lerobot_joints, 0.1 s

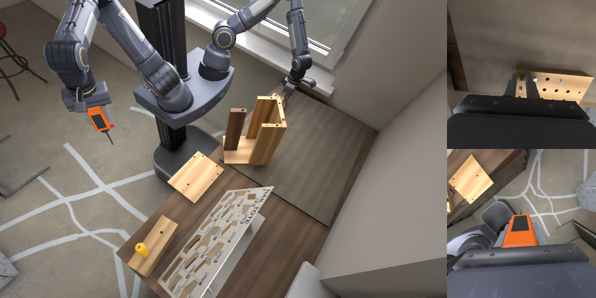R joints 10 -31 -34 101 -32 91 -17, 102 -500 354, 0 0 -100, -50 -86 0, 42. L joints 34 38 28 108 -54 47 34, 433 289 67, 0 0 -100, 8 -100 0, 18. Torso joints 590. Base. Camera 653 -681 970, -26 47 -84, 79 60 9
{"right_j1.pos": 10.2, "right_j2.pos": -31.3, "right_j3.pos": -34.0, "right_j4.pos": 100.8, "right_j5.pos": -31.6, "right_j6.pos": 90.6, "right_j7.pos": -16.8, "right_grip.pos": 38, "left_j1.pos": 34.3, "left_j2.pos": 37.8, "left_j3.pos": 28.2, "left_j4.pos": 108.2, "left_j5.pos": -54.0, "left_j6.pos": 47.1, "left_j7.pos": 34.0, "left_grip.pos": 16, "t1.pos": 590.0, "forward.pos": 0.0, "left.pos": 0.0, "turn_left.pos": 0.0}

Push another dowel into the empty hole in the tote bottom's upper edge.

{"right_j1.pos": 10.3, "right_j2.pos": -31.3, "right_j3.pos": -33.9, "right_j4.pos": 100.6, "right_j5.pos": -31.6, "right_j6.pos": 90.7, "right_j7.pos": -16.8, "right_grip.pos": 29, "left_j1.pos": 34.3, "left_j2.pos": 37.8, "left_j3.pos": 28.2, "left_j4.pos": 108.2, "left_j5.pos": -54.0, "left_j6.pos": 47.1, "left_j7.pos": 34.0, "left_grip.pos": 0, "t1.pos": 590.1, "forward.pos": 0.0, "left.pos": 0.0, "turn_left.pos": 0.0}
